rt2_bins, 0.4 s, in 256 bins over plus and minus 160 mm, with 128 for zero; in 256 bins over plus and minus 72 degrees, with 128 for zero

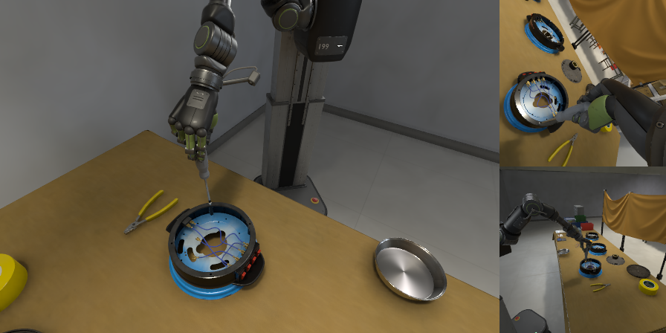R 486 -453 261, -2 -14 -99, 91 -41 4, 18, tips 17 31 113, 25 65 113, 9 66 114, -12 41 61, -26 46 51. Camera 909 -435 579, -73 16 -66, 20 98 2

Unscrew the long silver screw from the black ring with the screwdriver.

0 127 127 134 128 128 101 247 128 128 128 128 128 128 128 128 128 128 128 128 128 128 128
